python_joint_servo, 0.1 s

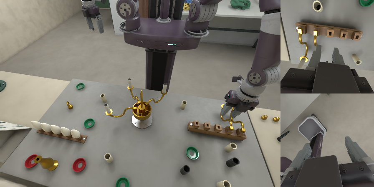R joints 88 -15 30 129 0 36 -61, 68 -405 325, 0 1 -100, -46 -89 -1, 94. L joints 25 40 26 87 3 26 -32, 439 363 154, 2 -1 -100, -6 -100 1, 33. Torso joints 824. Base. Camera 825 47 670, -63 -15 -76, -21 98 -3
right.servo_j([1.535, -0.263, 0.526, 2.256, -0.003, 0.633, -1.057])
right.gripper.move(0.094)
left.servo_j([0.442, 0.698, 0.460, 1.522, 0.051, 0.447, -0.552])
left.gripper.move(0.033)
torso.move(0.824)
base.move(0.000, 0.000, 0.000)

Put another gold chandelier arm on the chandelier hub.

right.servo_j([1.534, -0.262, 0.527, 2.256, -0.004, 0.632, -1.054])
left.servo_j([0.514, 0.777, 0.433, 1.435, 0.030, 0.480, -0.561])
